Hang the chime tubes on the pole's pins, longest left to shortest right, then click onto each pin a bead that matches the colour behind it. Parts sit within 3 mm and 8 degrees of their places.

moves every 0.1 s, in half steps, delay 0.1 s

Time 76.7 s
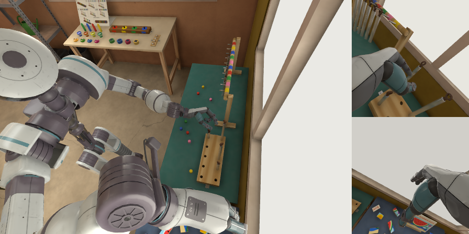C557 R502627259500600500596500474119t521486652i530630654m506630655e393632214 L525752387558538428422498437013t521466653i523418655m509446593e388754483

L533516393496548495500e604456509
L536514422497538496500e592456507
L528512449499526497500e570462506
L515508476498514499500e540474506
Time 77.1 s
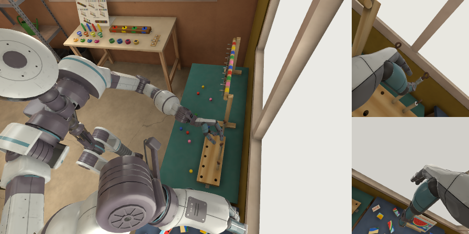C557 R502627259500600500596500474119t521486652i530630654m506630655e393632214 L529754365534535413407500464013t521466653i523418655m509446593e406747484

Le518488505
L502498501500502500500
hold
hold
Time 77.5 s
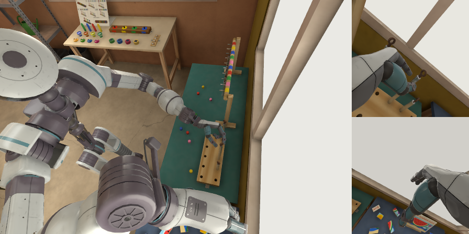C557 R502627259500600500596500474119t521486652i530630654m506630655e393633214 L531755362529534410405500469013t521466653i523418655m509446593e411744485

hold
hold
L503502499
hold
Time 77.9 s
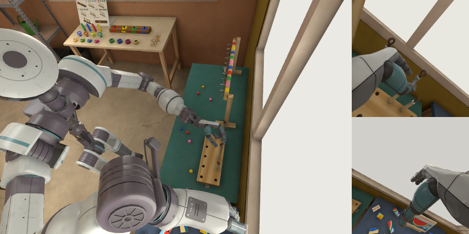C557 R502627259500600500596500474119t521486652i530630654m506630655e393633214 L531755362528534410405500470013t521466653i523418655m509446593e412744485

hold
hold
L501504489500502500500t500499500i500502500
L503508481t500496500i500505500
L506510476500502500500
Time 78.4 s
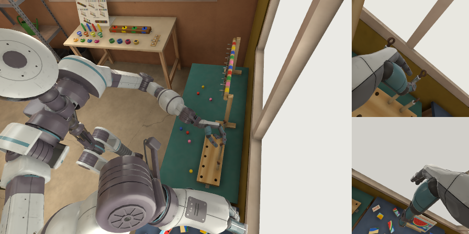C557 R502627259500600500596500474119t521486652i530630654m506630655e393633214 L531755361528534410405500470013t521465653i523419655m509446593e412744485

L505508478t500496500i501505500
L503504486t500496500i501505500
Lt500496500i501505500
Lt500496500i501505500
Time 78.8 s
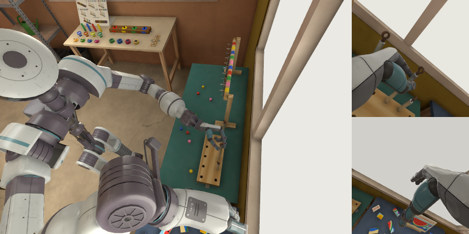C557 R502627258500600500596500474119t521486652i530630654m506630655e393633214 L532757357527534410404500471005t522461653i524425655m509446593e414745481

Lt500498499i500503499m500500499
Lt500495498i500506498m500500497
L500496500t501491497i501509496m500501496
L500480500m500500496
